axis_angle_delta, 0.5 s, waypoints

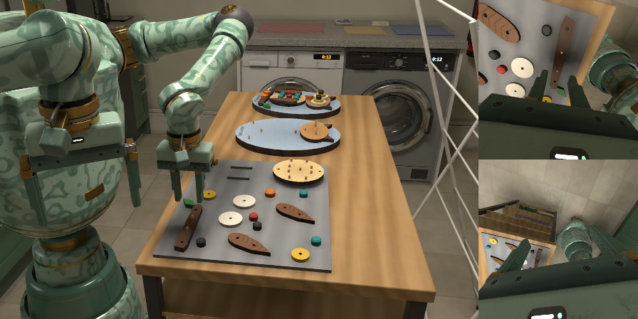R 481 -284 267, 1 0 -100, -65 -76 0, 110. L 404 37 86, 0 0 -100, -94 -34 0, 38. Base. Camera 912 -631 594, -44 77 -45, 87 49 -2

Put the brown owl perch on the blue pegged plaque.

right position: 0.0 0.0 0.0; rotation: 0.16 0.35 0.92 0.7
left position: -0.4 -1.4 -3.0; rotation: -0.34 -0.17 0.93 1.6
base: 0.0 0.0 0.0
